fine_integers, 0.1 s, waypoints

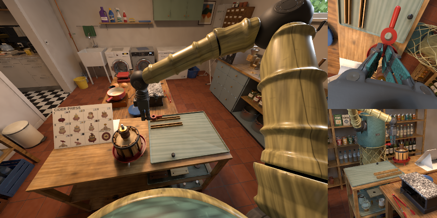R 609 29 288, 1 -1 -100, -100 0 -1, 10. Base. Head -8 40. Camera 134 -12 738, 76 -11 -64, -14 -99 0
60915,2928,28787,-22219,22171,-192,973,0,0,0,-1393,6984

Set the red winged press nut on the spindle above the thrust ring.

56045,13451,33414,-24203,19969,-56,0,1,0,5,-1365,6977
